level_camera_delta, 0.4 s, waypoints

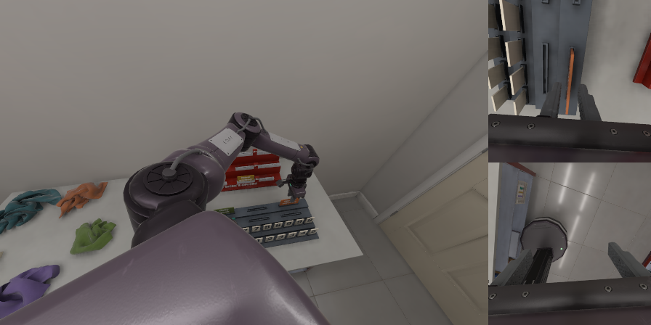R 462 397 -162, 0 100 0, 55 0 -84, 110. L 234 713 435, 0 100 0, -16 0 99, 24. Base. Head 57 46. Camera 841, 0 73 69, 100 0 0

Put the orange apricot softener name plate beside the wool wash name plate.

R501500500 L501525500 B500500500 E500500
